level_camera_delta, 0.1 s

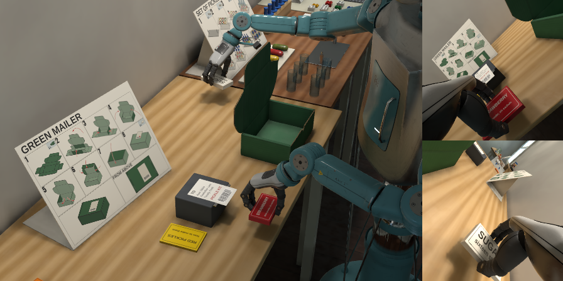R 14 974 1864, -15 98 15, -69 0 -73, 50, tips 16 12 125, 21 77 125, 4 77 126. L 134 985 1165, 0 100 0, 91 0 -41, 52, tips 15 -10 125, 21 -77 125, 4 -77 125. Base. Camera 1912, 0 55 83, 100 0 0

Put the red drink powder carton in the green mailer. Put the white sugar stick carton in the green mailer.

R525460501500500500485t501520498i500487498m500493499 L500453500500500500485t501481498i500514498m500507499 B500500500
